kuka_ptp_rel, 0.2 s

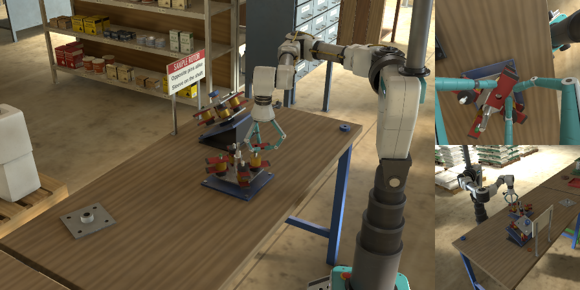R joints 91 41 -92 131 87 -89 -22, 446 -81 108, 0 0 -100, -37 93 0, 30, tips 0 -29 166, 13 11 166, -14 11 166. Torso joints 334. Base. Camera 316 1476 988, 16 -86 -48, -98 -18 -1

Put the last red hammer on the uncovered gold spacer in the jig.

PTP_REL {A1 -0.42, A2 0.02, A3 0.08, A4 -0.86, A5 0.68, A6 0.35, A7 -0.91}
GRIP(14.6)
